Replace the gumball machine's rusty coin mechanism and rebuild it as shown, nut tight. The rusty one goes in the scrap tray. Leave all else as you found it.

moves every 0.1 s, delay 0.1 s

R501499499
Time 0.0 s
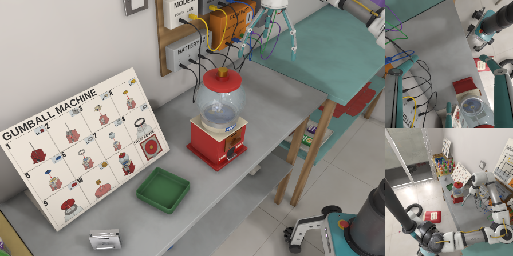C543 R561633490500600500488500401175t500404700i583548700m417548700e618599545

R501496499
R502490498e504493500
R502481498500500501500e505484499
R503474498e507477498
R503469498e505473497
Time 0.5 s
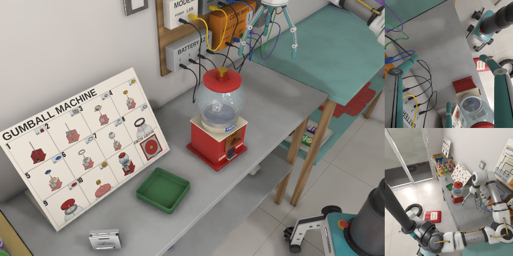C543 R561630490500600500488500401175t500404700i583548700m417548700e619596544

R501465499e504471496
R501466499e503471496
R501471499e504474497
R500475498e504476498
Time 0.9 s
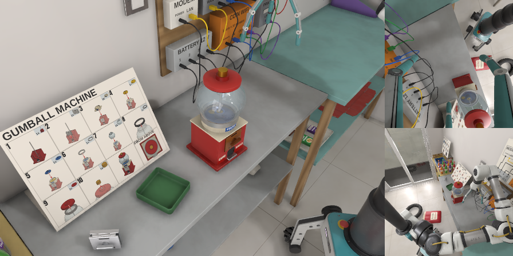C543 R561618490500600500488500401175t500404700i583548700m417548700e620585543

R500475499e504476498
R500477498e503479499
R501476499e503479499
R500475499e503477499
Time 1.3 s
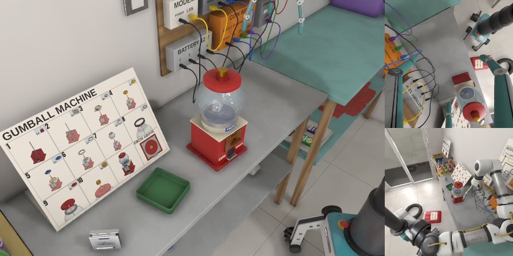C543 R561608490500600500488500401175t500404700i583548700m417548700e621574541

R500475499e503476499
R500480498e503477500
R500487498e502484500
Re502493501
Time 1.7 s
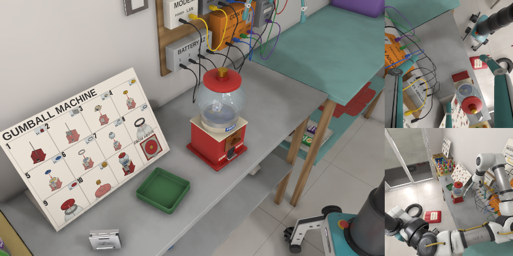C543 R561601490500600500488500401175t500404700i583548700m417548700e622567541

R501498499500500499500
hold
hold
R502498498
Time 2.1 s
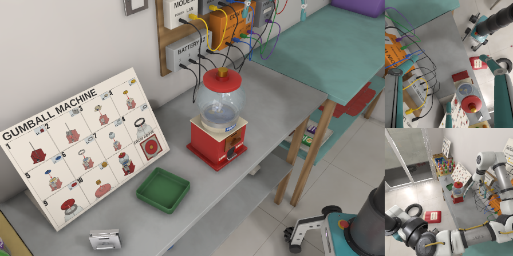C543 R560600490501600500488500401175t500404700i583548700m417548700e622566541

hold
B500500502
B499502512
B497505526
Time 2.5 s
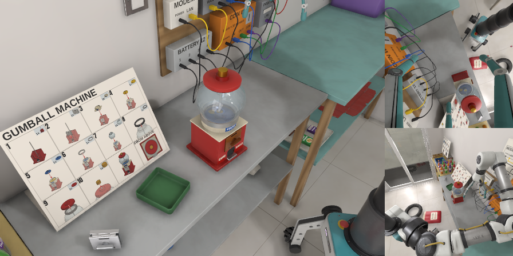C543 R560600490501600500489500401175t500404700i583548700m417548700e620566540

B495509541
B494511553
B493513562
R501498497 B492513568
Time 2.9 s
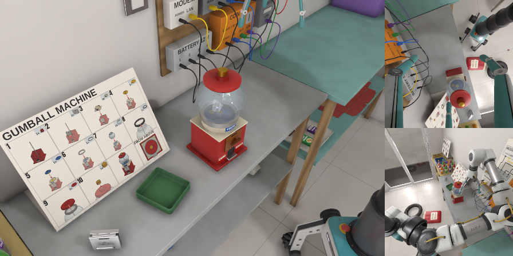C543 R553600469501600500502500400175t500404700i583548700m417548700e603565524

B491513571
B492513569
B493512563
B494510555
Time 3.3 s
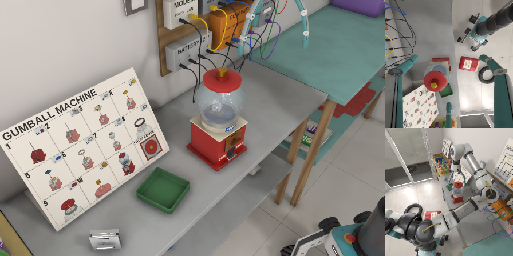C543 R548600438501600500521500402175t500404700i583548700m417548700e589565506

B495508543
B497506529
B498503514
hold
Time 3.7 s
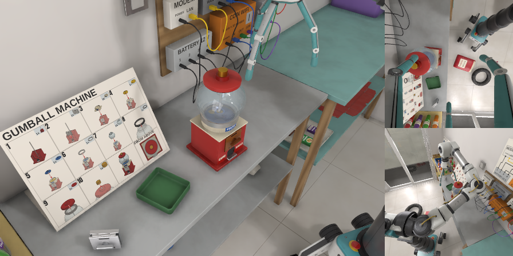C543 R547600417501600500534500406175t500404700i583548700m417548700e579566490

hold
hold
hold
hold
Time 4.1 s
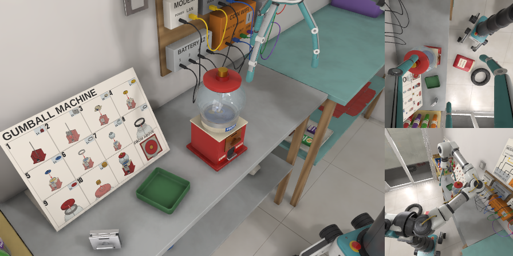C543 R547600417501600500534500406175t500404700i583548700m417548700e579566489

hold
hold
hold
R495500505500506500500t500502500i499499500m501499500e505497508
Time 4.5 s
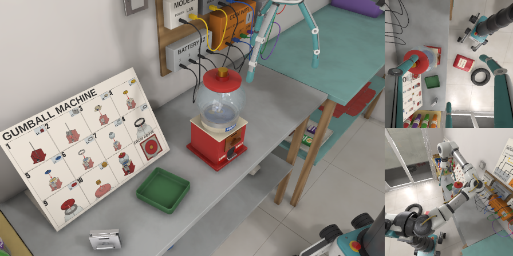C543 R547600416501600500534500406175t500404700i583548700m417548700e579566489

R489501512500513500500t500507500i494497500m506497500e507493510
R483501518500518500500t500512500i490494500m510494500e510491514
R481501520500519501500t500511500i490495500m510495500e510490513
R481501520500520501500t500511500i491495500m509495500e510490512
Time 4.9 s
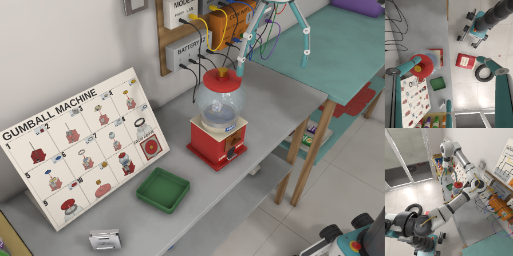C543 R542601421501600500519500402159t500414700i574543700m426543700e581563491

R481501520500520501500t500511500i491495500m509495500e509492511
R481501520500520500500t500511500i491494500m509494500e508492509
R480501520500520500500t500511500i491494500m509494500e507491507
R480501520500520501500t500511500i491494500m509494500e506493506
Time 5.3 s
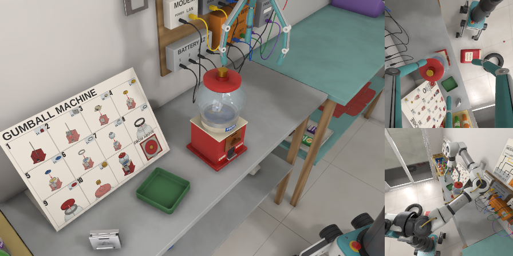C543 R535601428501600500494500400131t500429700i563536700m437536700e584559495

R480501520500520501500t500511500i490495500m510495500e504498505
R481502520500520501500t500511500i490495500m510495500
R481502519501520501500t500511500i490495500m510495500
R482501518501519501500t500511500i490494500m510494500
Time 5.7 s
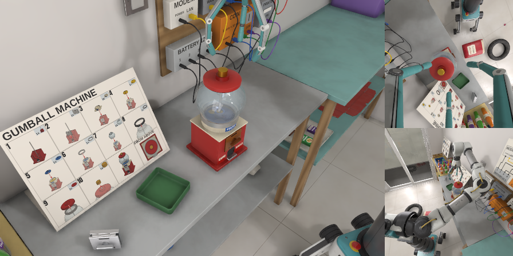C543 R527602436500600499469500405102t500444700i550529700m450529700e586558496

R485501515500516500500t500512500i490494500m510494500
R491500510500510500500t500512500i490494500m510494500
Rt500512500i490494500m510494500
Rt500512500i490494500m510494500
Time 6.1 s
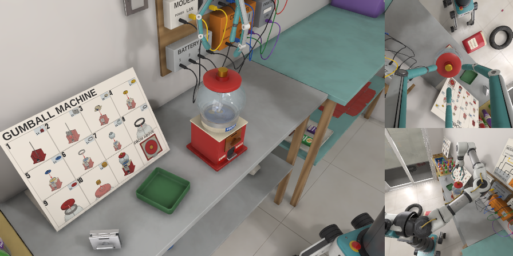C543 R521603441501600500452500412072t500460700i537522700m463522700e585558496

Rt500511500i489494500m511494500
Rt500506500i495497500m505497500
Rt500503500i495497500m505497500
Rt500505499i494497499m506497499
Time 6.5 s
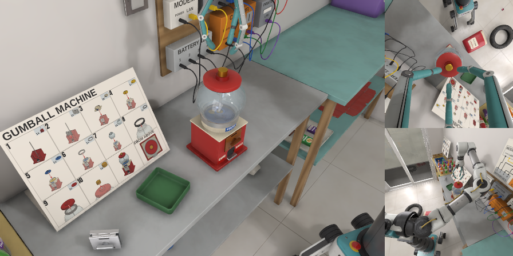C543 R521603441500600500452500412048t500472700i527516700m473516700e585558496

R503498498t500511497i486492496m514492496
R503497498t500499500i499500500m501500500
R503497498i504502501m496502501
hold
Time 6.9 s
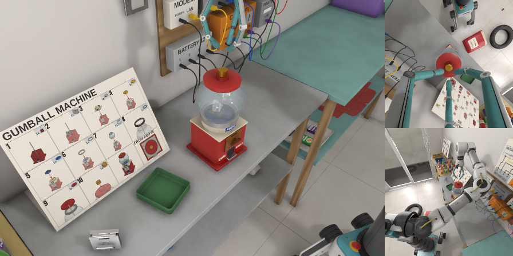C543 R522603441500600500452500412033t500476699i519512699m481512699e585558496

hold
hold
R502508499500501501500
R501519500500503501500
R500530501500504500500
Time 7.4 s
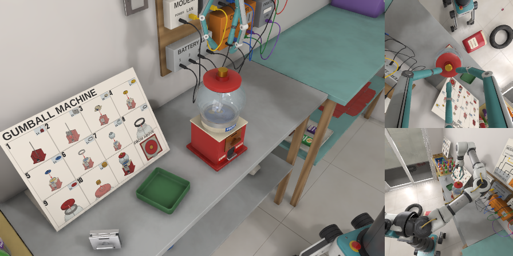C543 R522604440500600500452500412042t500473700i523514699m476514699e586558496

R500534500500504500500
R500531499500503500500
R501526499t500503500i498499500m502499500
R502519500500501500500t500509500i493496500m507496500
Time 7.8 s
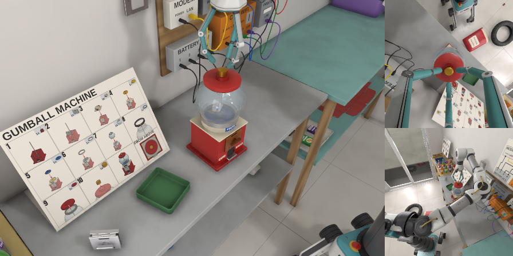C543 R521615441500600500448500415042t500473700i523514699m476514699e586563499

R502515500t500512500i490494500m510494500
R501509499t500511500i490494500m510494500
Rt500504498i495497498m505497498
Rt500516493i480489491m519489491
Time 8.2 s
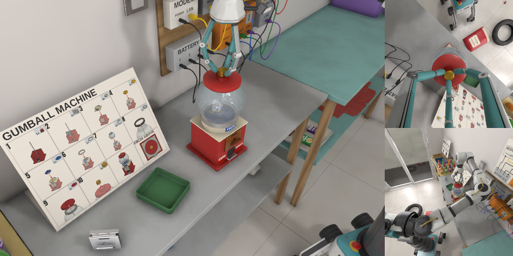C543 R521622441500600500447500415025t500482700i517509700m484509700e586566500

Rt500528487i466481482m534481482
Rt500533486i460477479m539478479
Ri460478479
R501499499t500531487m539477479
hold
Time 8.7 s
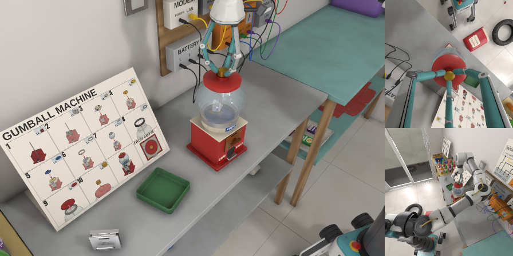C543 R521622441500600500447500415021t500484698i515508698m485509698e586566500

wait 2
R501499499500494501500
R501499499500488501500
R501499499500482500500
R501499499500477500500
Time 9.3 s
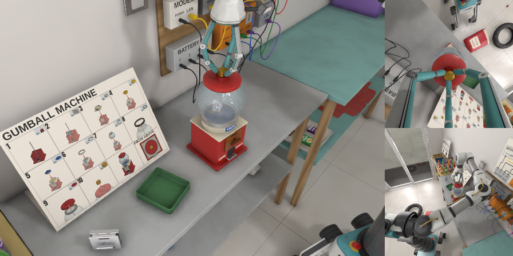C543 R521622441499600500455500411021t500484698i515510698m485508698e586566500

R501499499501472500500
R501499499501467500500i463474479m541482479
R501499499500460500500e500499500
R501499499500454500500t500527490i468474482m539485482
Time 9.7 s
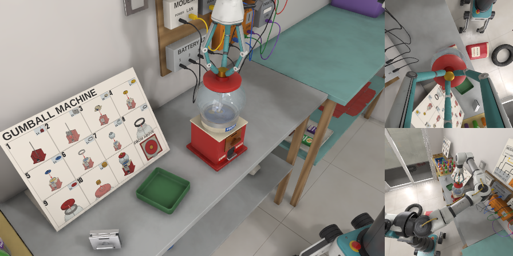C543 R521622441500600500490500401021t500484698i513511698m484506698e586567500

R501498499500447500500t500522492i474478486m533489486
R501499499501441500500t500520493i475478487m531490487
R502499499501438500500
R502499499501437500500i473480487m529488488
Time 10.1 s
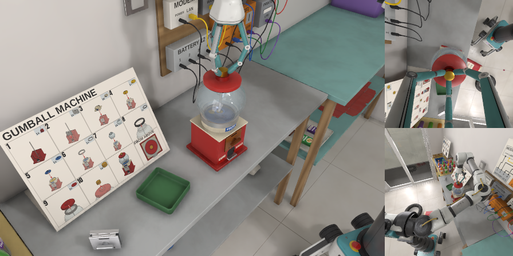C543 R521622441500600500555500416021t500484698i516509699m485509698e586567500

R503499499500437500500t500522492i470480486m531486487e500502501
R502499500500437500500t500526490i466478483m534484484
R502499500500437500500t500529488i463476480m538482481
R502499500501437501500t500531487i461475478m540481479
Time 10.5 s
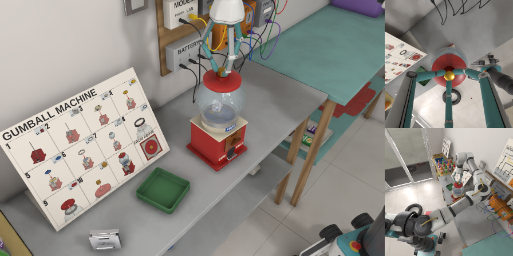C543 R521622441500600500599500490021t500484698i516509699m485508698e585567500

R502499500501437501500
R502499500501436500500i461474478e501501501
R502499501500436500500
R502499501500437500500
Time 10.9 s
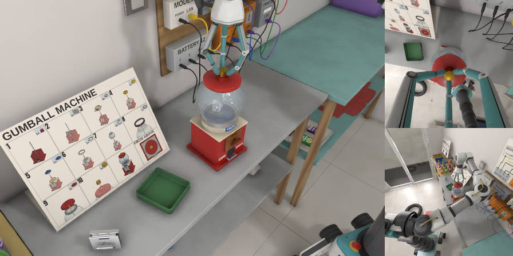C543 R521622441500600500583500556021t500484698i516509699m486508698e585568500

R502498501500437500500
R501498501501437500500
R501499501501437500500e500500500
R501499501500437500500
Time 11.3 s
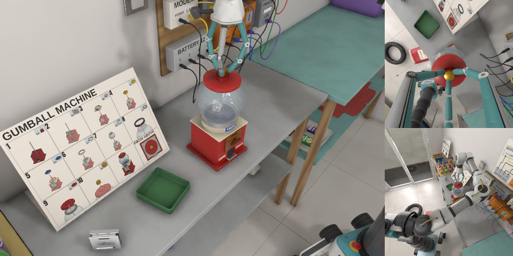C543 R521622441500600500517500598021t500484698i516509699m486508698e585569500

R501499501500437500500
R500499501500437500500
R500499500500437501500
R500498500500437501500
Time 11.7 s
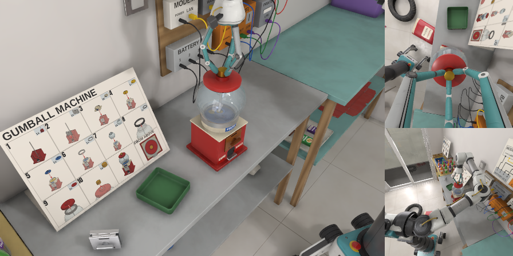C543 R522622441500600500442500581021t500484698i516509698m486508698e585569500

R500498500500437501500e501499501
R500498499500437500500
R500498499501436500500
R500498499501440500500t500523492i469481485m530486487
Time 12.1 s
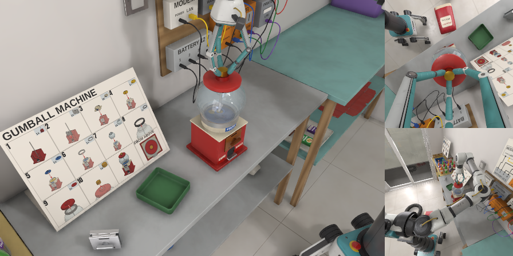C543 R521622441500600500400500506021t500484698i516508698m486508698e585569500

R501497499500459500500t500508498i489493497m510495497
R501497499500480500500t500499500i500500501m499500500
Rt500499500i501500500m499501500
Rt500499499i501500499
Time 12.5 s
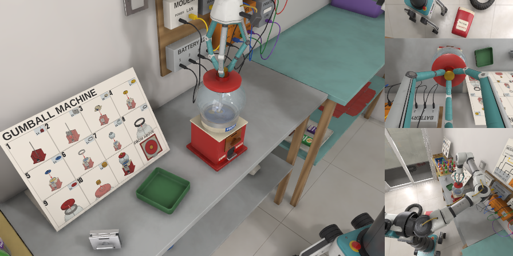C543 R521622441500600500405500469025t500481698i518510700m484509699e585569500

Rt500499499i502500499m499502499
Rt500495500i505502500m496503500
Rt500493501i504503500m494503500
Rm495502501
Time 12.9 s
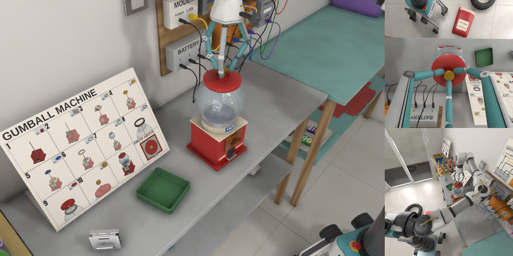C543 R521622441500600500405500469032t500478698i521511699m481511698e585569500

Rt500497501i501502500
Rm499501501
Ri501501501m499501501
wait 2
R501499499500522500500
R501499499500544500500
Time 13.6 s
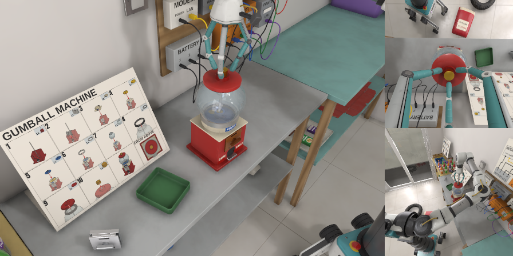C543 R521622441500600500405500469041t500473699i524514700m477514700e585569500

R502498499500559500500e501499501
R502498499500563501500
R502498499500564501500
R502499499499564501500
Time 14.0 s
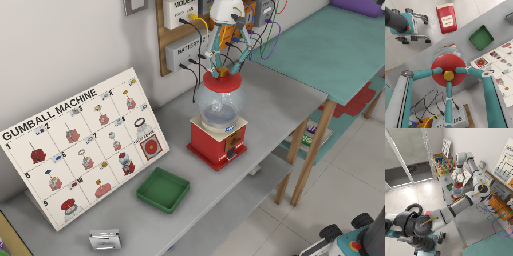C543 R521622441500600500405500532041t500473699i524514700m477514700e585569500

R501499499499564500500e501499501
R501499500499564500500
R502498500500564500500
R502499499500563500500
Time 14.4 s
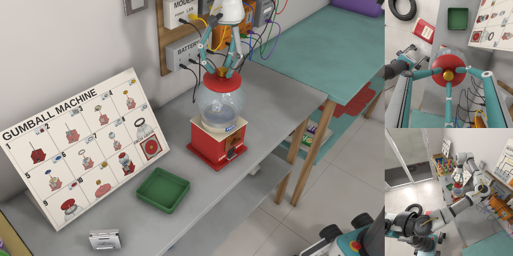C543 R521622441500600500457500590041t500473699i524514700m477514700e585568500

R502499499500563500500
R502499499500564500500e501499501
R502498499500564500500
R502498499500564501500
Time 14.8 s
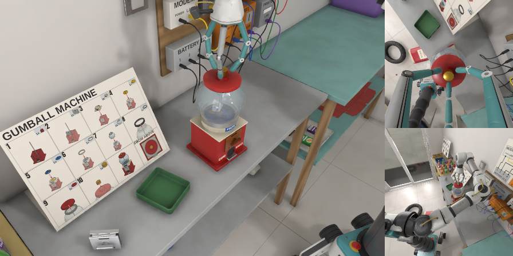C543 R521622441500600500535500594041t500473699i524514700m477514700e585568500

R501498499500564501500
R501498499500564500500
R502499500500564500500e501499501
R502499499500563500500
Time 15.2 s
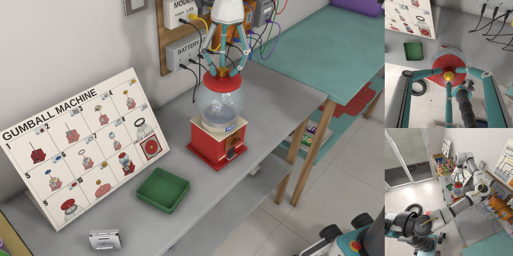C543 R521622441500600500592500539041t500473699i524514700m477514700e585568500

R502498499500563501500
R501498499500564501500
R501499499499564500500e501499501
R502499499499564500500
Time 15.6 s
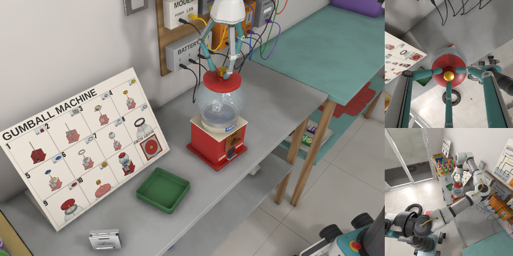C543 R521622441499600501588501452041t500473699i524514700m477514700e585567500

R502498500500564500500
R502498499500564500500
R501499499500564500500
R501499499500563500500t500502500i497498500m503498500e502497501
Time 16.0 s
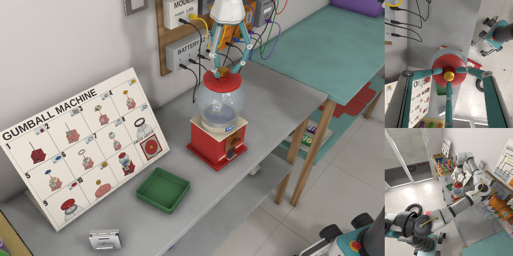C543 R521622441500600500536500407041t500473699i524514700m477514700e586567500

R502499499500563500500t500508500i492496500m508495500
R502498499499560501500t500511500i490494500m510494500
R502498499500542500500t500508498i489494497m511494497
R502498500500521500500t500499500i499499500m501500500
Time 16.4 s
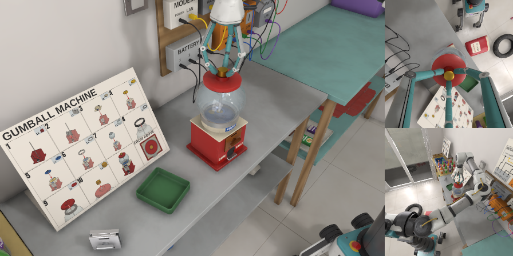C543 R521622441500600500459500409026t500481699i517510700m484509700e586565500

Rt500512496i483491493m516489493
R502498500500497500500t500525491i467483485m530480485
R502498500500477500500t500534485i457477476m541474476
R502498499500456500500t500532486
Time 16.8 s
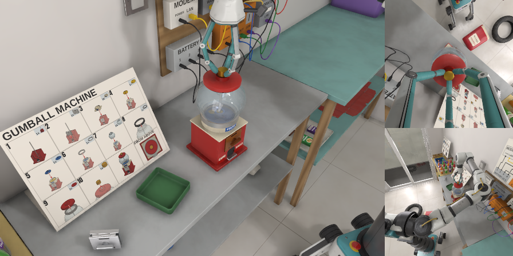C543 R521622441500600500444500417022t500483698i516508699m486509699e586566500

R501497499500442500500t500531487
R501497499500437500500i460476478
R501497499500436500500m542476477e500500500
R501497499500436501500
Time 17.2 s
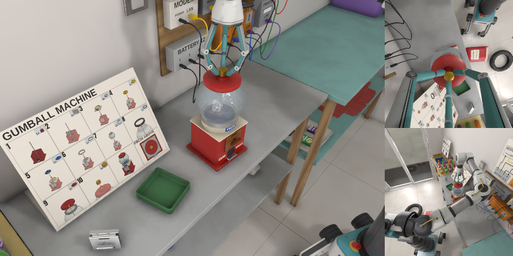C543 R521622441500600500504500400021t500484698i514509699m485508699e586567500

R501497499501436501500
R501497499501436500500
R501497499501436500500
R502497499501436500500
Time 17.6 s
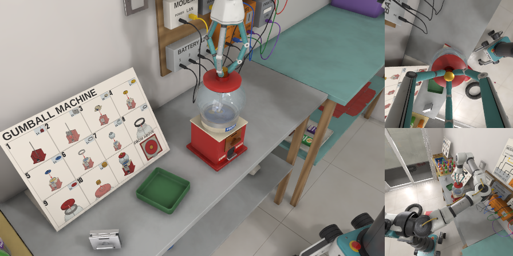C543 R521622441500600500575500434021t500484698i514509699m485509699e586567500

R502497499500436501500e500499500
R502497499501436500500
R502497499501436500500
R502497499500435500500
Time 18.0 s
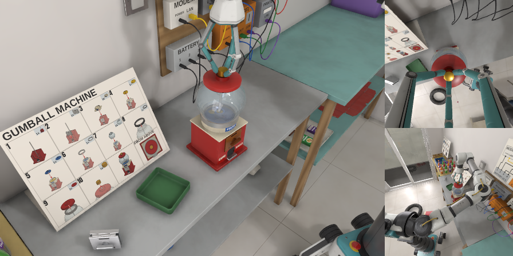C543 R521622441500600500598500518021t500484698i514509699m485508699e585567500

R502497499500435500500
R502497500500436501500
R502497499500436501500
R502497500500436501500e501501502
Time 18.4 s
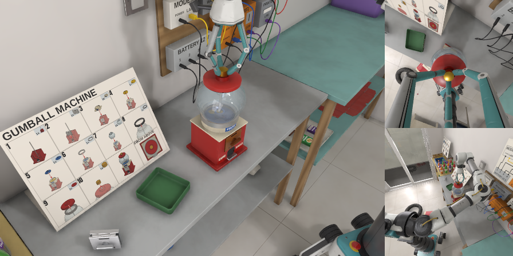C543 R521622441500600500563500578021t500484698i513509699m485508699e585568500

R502497500500436500500
R502497500501436500500i461475478m543478477
R502497500500436500500
R502497500500436500500
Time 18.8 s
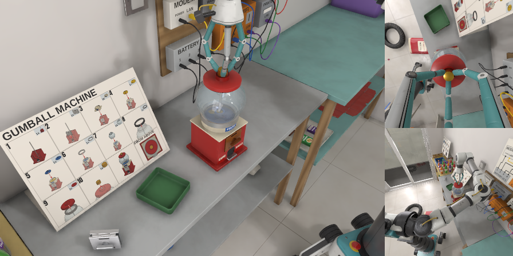C543 R521622441500600500487500599021t500483698i513509699m485508699e585568500

R502497500500436500500e501499501
R502497500500436500500
R502497500500436500500
R501497500500435500500
